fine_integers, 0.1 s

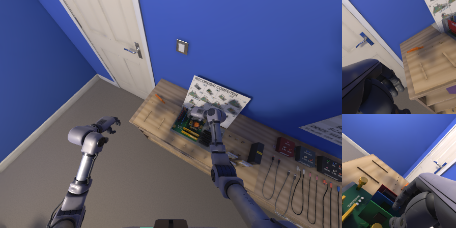R 553 -152 128, 13 19 -97, 47 85 23, 12, tips 15 33 125, 22 61 125, 5 60 125, -11 40 65, -27 38 59. L 432 342 246, 0 0 -100, -97 26 0, 32, tips 15 -23 124, 23 -71 125, 5 -70 125, -11 -40 66, -27 -38 59. Base. Head 0 66. Camera 220 0 926, 41 0 -91, 0 -100 0
55268,-15199,12815,7714,29507,3399,1243,1530,3296,12466,2165,6058,12522,500,6020,12517,-1135,4049,6545,-2711,3787,5879,43241,34207,24617,19097,-24938,-1,3231,1522,-2313,12417,2258,-7052,12546,500,-7036,12500,-1130,-3995,6564,-2710,-3786,5903,0,0,0,22,11480

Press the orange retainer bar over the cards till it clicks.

52947,-18474,15799,9995,29085,2767,1236,1547,3314,12473,2173,6046,12522,500,5992,12517,-1141,4052,6575,-2726,3745,5946,43159,34186,24569,19097,-24934,-12,3233,1579,-2328,12419,2249,-7047,12547,500,-7102,12496,-1151,-4000,6527,-2746,-3818,5880,-3,7,-1,24,11480
